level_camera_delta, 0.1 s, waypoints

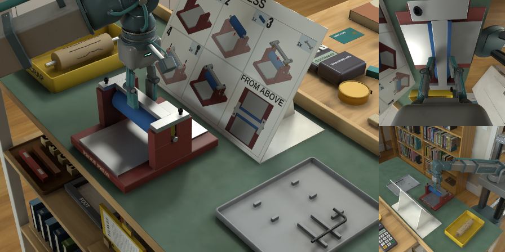R -91 703 1029, 0 100 0, -78 0 -63, 32. Base. Camera 832, 0 60 80, 100 0 0

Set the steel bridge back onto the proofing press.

R500500500500500501503 B499500500
